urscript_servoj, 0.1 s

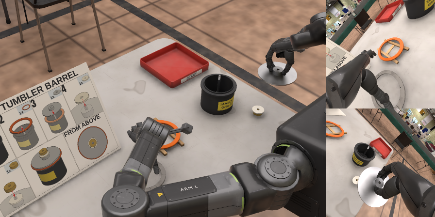R joints 139 81 -112 138 78 -71 50, 408 -270 173, 1 0 -100, 99 17 1, 26, tips 14 24 124, 24 65 125, 6 65 126, -10 43 56, -22 42 51. L joints 108 69 -108 124 62 -47 41, 478 232 53, 1 -2 -100, -91 42 -2, 96, tips 15 37 106, 21 -130 107, 4 -130 108, -13 -131 105, -30 -123 86. Torso joints 164. Base. Camera -256 828 1062, 56 -50 -66, -66 -75 1
servoj([2.4236, 1.4080, -1.9474, 2.4068, 1.3529, -1.2411, 0.8770]) # right
rq_move(186) # right
set_thumb([0.014, 0.024, 0.124]) # right
set_index([0.024, 0.065, 0.125]) # right
set_middle([0.006, 0.065, 0.126]) # right
set_ring([-0.010, 0.043, 0.056]) # right
set_little([-0.022, 0.042, 0.051]) # right
servoj([1.8896, 1.2123, -1.8809, 2.1606, 1.0868, -0.8264, 0.7087]) # left
rq_move(0) # left
set_thumb([0.015, 0.037, 0.106]) # left
set_index([0.021, -0.130, 0.107]) # left
set_middle([0.004, -0.130, 0.108]) # left
set_ring([-0.013, -0.131, 0.105]) # left
set_little([-0.030, -0.123, 0.086]) # left
set_torso([0.164])
set_base([0.000, 0.000, 0.0000])

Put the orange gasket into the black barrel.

servoj([2.4248, 1.4080, -1.9462, 2.4060, 1.3555, -1.2421, 0.8757]) # right
rq_move(225) # right
set_thumb([0.015, 0.042, 0.119]) # right
set_index([0.022, 0.055, 0.123]) # right
set_middle([0.006, 0.056, 0.122]) # right
set_little([-0.021, 0.042, 0.051]) # right
servoj([1.8494, 0.9968, -1.8290, 2.0957, 0.9682, -0.9582, 1.0079]) # left
set_thumb([0.015, 0.036, 0.106]) # left
set_index([0.021, -0.130, 0.106]) # left
set_middle([0.004, -0.131, 0.108]) # left
set_little([-0.030, -0.125, 0.084]) # left
set_base([0.000, 0.000, 0.0001])
